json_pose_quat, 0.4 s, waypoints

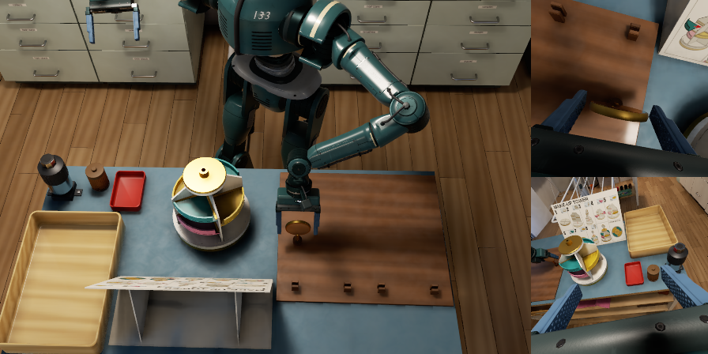R 358 -260 406, 66 51 -56, 60 -80 -2, 110. L 427 375 81, 36 22 -91, 53 -85 0, 88. Base. Camera 1139 787 1527, -46 -33 -82, -56 83 -2
{"right": {"position": [0.358, -0.260, 0.406], "rotation": [0.158, -0.839, -0.275, -0.442], "gripper": 0.110}, "left": {"position": [0.427, 0.375, 0.081], "rotation": [0.060, -0.939, -0.267, -0.206], "gripper": 0.088}, "base": [0.000, 0.000, 0.000]}

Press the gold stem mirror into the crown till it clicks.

{"left": {"position": [0.428, 0.376, 0.076], "rotation": [0.060, -0.939, -0.267, -0.207]}}
